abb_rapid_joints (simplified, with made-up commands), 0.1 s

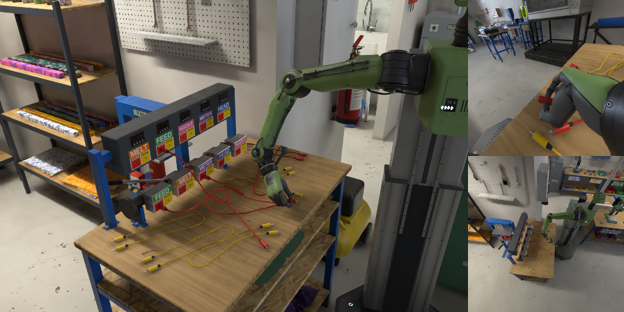R joints -63 65 71 53 85, 129 -448 34, -2 63 -78, 100 2 0, 2, tips 17 33 106, 19 57 108, 7 44 64, -10 42 57. Torso joints 859. Base. Camera 1281 -276 855, -84 -28 -47, -30 95 -3
MoveAbsJ [-63.0,64.9,71.4,53.4,85.2], v10, fine, tool0;
g_MoveTo 2.4;
Set_thumb [17.4,33.4,106.3];
Set_index [19.3,57.5,108.0];
Set_middle [6.5,44.1,63.9];
Set_ring [-10.1,41.6,57.1];
Set_torso [858.9];
Set_base [0.0,0.0,0.0];

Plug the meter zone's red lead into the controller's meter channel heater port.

MoveAbsJ [-62.4,65.5,71.0,54.5,86.6], v50, fine, tool0;
g_MoveTo 0.0;
Set_thumb [20.4,52.4,94.3];
Set_index [23.3,37.5,95.0];
Set_middle [6.5,44.8,62.7];
Set_ring [-10.0,42.2,56.0];
